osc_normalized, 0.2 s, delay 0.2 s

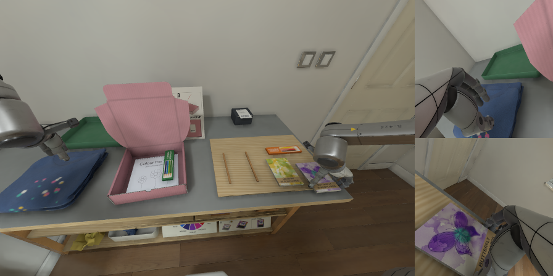R 432 -523 23, 0 -1 -100, 1 -100 1, 104, tips 9 -10 133, 25 108 135, 7 112 134, -12 108 131. L 505 449 204, 12 12 -98, -69 -70 -18, 29, tips 15 -28 134, 25 -73 135, 6 -74 136, -11 -74 131. Base. Head -5 39. Camera 139 -7 537, 77 -6 -63, -8 -100 0

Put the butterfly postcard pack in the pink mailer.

[-0.080, 0.001, 0.001, -0.003, -0.001, -0.004, -0.71, 0.000, 0.000, 0.000, 0.000, 0.000, 0.000, 0.000, 0.000, 0.000, 0.000, 0.000, 0.000, 0.000, 0.000, 0.000, 0.000, 0.000, 0.000, 0.43, 0.000, 0.000, 0.000, 0.000, 0.000, 0.000, 0.000, 0.000, 0.000, 0.000, 0.000, 0.000, 0.000, 0.000, 0.000, 0.000, 0.000]
